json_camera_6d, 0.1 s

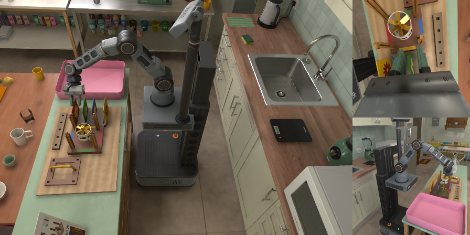R -556 -77 1444, -2 97 25, -99 1 -12, 28. Base. Camera 1336, 7 -62 -78
{"arm": {"position": [-0.556, -0.077, 1.444], "rotation": [0.122, 0.252, -0.960, -0.992, 0.008, -0.124], "gripper": 0.028}, "base": [0.000, 0.000, 0.000]}

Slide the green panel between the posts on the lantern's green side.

{"arm": {"position": [-0.543, -0.087, 1.479], "rotation": [0.122, 0.253, -0.960, -0.992, 0.013, -0.123], "gripper": 0.028}, "base": [0.000, 0.000, 0.000]}
